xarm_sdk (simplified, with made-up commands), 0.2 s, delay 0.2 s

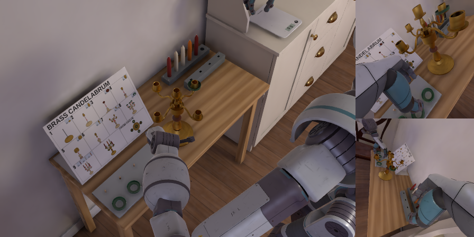R 614 -374 407, -1 0 -100, 64 77 0, 37, tips 22 29 153, 30 87 155, 5 87 155. L 579 280 124, 0 -2 -100, -92 38 -1, 68, tips 21 -14 153, 30 -102 155, 6 -102 155. Base. Camera -68 888 1485, 41 -45 -79, -75 -67 -1
right.set_servo_cartesian([613.7, -374.4, 406.7, -179.7, -0.5, 140.1])
right.set_gripper_position(268)
right.move_thumb(21.6, 29.1, 153.0)
right.move_index(29.7, 86.9, 155.2)
right.move_middle(5.4, 87.1, 154.8)
left.set_servo_cartesian([578.8, 280.1, 124.4, -179.4, -0.9, -112.6])
left.set_gripper_position(484)
left.move_thumb(21.1, -14.0, 153.1)
left.move_index(30.0, -102.2, 154.8)
left.move_middle(5.5, -102.2, 154.6)
base.move(0.0, 0.0, 0.0)

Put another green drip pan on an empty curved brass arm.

right.set_servo_cartesian([613.9, -374.6, 405.7, -179.7, -0.6, 140.1])
right.move_thumb(21.4, 29.2, 153.0)
right.move_middle(5.4, 87.1, 154.7)
left.set_servo_cartesian([582.7, 272.7, 67.0, -179.2, -0.4, -112.2])
left.set_gripper_position(483)
left.move_thumb(21.1, -13.8, 153.1)
left.move_index(29.9, -101.5, 154.8)
left.move_middle(6.3, -102.0, 154.7)
